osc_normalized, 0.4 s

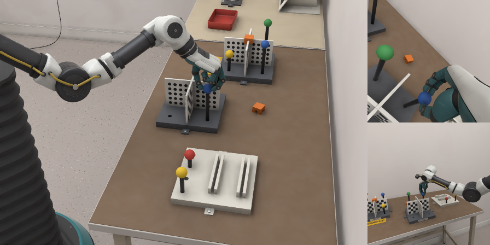R 602 -431 151, 0 0 -100, 76 -65 0, 23, tips 15 26 124, 23 65 125, 7 65 126, -10 36 62, -22 40 52. Base. Camera -172 -1318 901, 48 63 -60, 78 -62 -3

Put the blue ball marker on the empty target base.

[-0.005, -0.002, 0.096, 0.000, 0.000, 0.000, 0.08, 0.000, -0.056, 0.001, 0.001, 0.065, 0.001, -0.001, 0.072, 0.000, 0.001, 0.011, 0.015, 0.001, -0.006, 0.030, 0.000, 0.000, 0.000]
